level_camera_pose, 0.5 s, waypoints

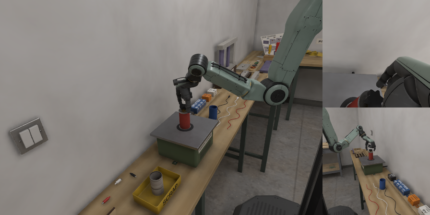R 71 450 912, 0 100 0, -30 0 95, 49, tips 19 9 149, 19 103 149, 8 52 90, -14 48 80. Camera 1507, -4 44 90, 100 9 0
R518613478500600500470500595049t500500500i500500500m500500500r500500500

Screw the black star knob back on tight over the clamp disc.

R520600478500600500459500591049i500501501
